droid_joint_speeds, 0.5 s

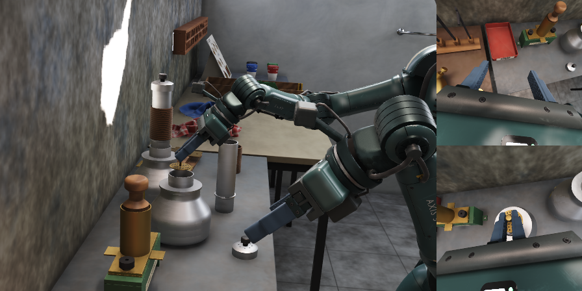R joints 67 12 -60 76 -150 76 46, 663 -32 1020, 68 10 -73, 13 -99 -1, 11. L joints 35 39 32 95 55 -111 147, 484 495 1107, 66 -27 -70, -39 -92 0, 78. Torso joints 428. Base. Camera 527 1148 1393, 4 -96 -28, -100 -6 6

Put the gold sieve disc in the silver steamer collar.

[-0.03, 0.00, -0.02, 0.01, -0.02, -0.02, 0.02, 1.00, 0.00, 0.00, 0.00, 0.00, 0.00, 0.00, 0.00, 0.29, 0.000, 0.000, 0.000, 0.000]
